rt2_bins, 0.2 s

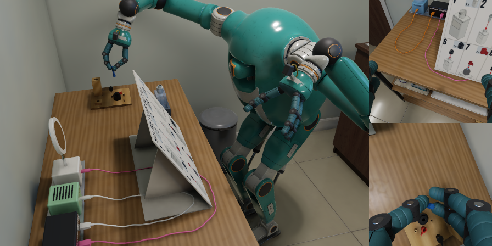R 592 -248 991, 46 17 -87, 77 -57 29, 0, tips 0 -10 145, 12 6 146, -12 7 147. L 393 434 1056, 79 4 -61, 3 -100 -3, 126, tips 0 75 145, 12 -74 147, -12 -74 147. Base. Camera 932 1006 1542, -39 -74 -55, -88 47 -2

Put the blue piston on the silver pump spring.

0 104 151 147 132 134 129 254 128 128 128 128 128 128 128 128 128 128 128 128 128 128 128 0 128 128 128 128 128 128 128 128 128 128 128 128
